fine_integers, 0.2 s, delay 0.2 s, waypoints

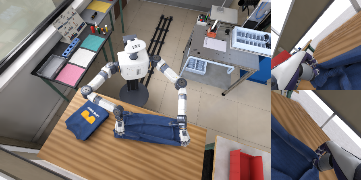R 652 -217 89, 10 -2 -99, 99 -12 11, 1, tips 16 43 122, 21 59 125, 4 59 124, -13 55 122, -28 57 109. L 852 275 55, 44 3 -90, -89 14 -44, 1, tips 16 -42 122, 21 -59 125, 3 -58 125, -13 -54 122, -27 -55 109. Base. Camera 930 -147 1333, -47 9 -88, 19 98 -1
65238,-21660,8922,22903,20275,1034,104,1595,4269,12176,2051,5882,12498,359,5863,12394,-1251,5455,12162,-2775,5688,10931,85170,27487,5458,-18084,20731,-3943,112,1646,-4210,12221,2137,-5868,12535,349,-5777,12477,-1251,-5395,12168,-2728,-5509,10921,0,0,0

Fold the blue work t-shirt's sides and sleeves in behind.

63271,-20836,6068,22832,20470,978,0,1622,5081,11856,2015,4973,12184,375,5662,12314,-1253,5540,12165,-2775,5683,10932,84040,28156,4265,-18016,20688,-3896,0,1636,-5292,11801,2075,-4981,12229,375,-5436,12335,-1238,-5512,12197,-2721,-5505,10922,-2,-1,3
